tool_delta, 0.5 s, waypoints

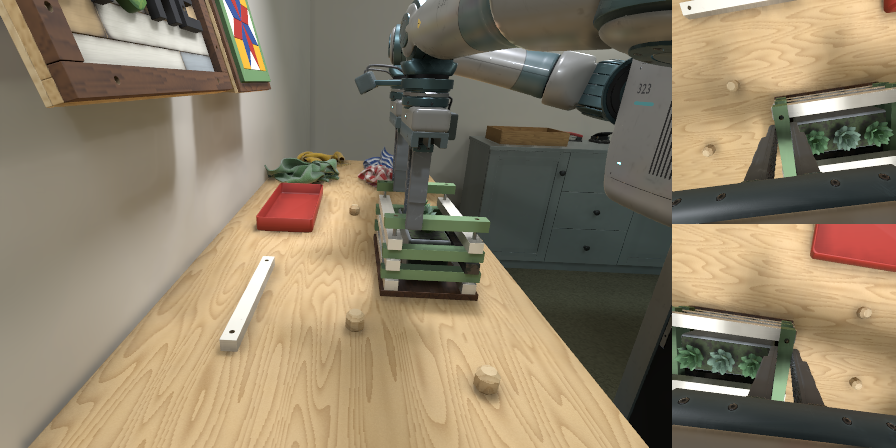R 135 195 761, 0 100 0, 5 0 100, 21. L 124 195 551, 0 100 0, 5 0 100, 21. Base. Camera 1127, 1 35 94, 100 -3 0

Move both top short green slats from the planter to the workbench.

R500500477500500500491 L499500477500500500491
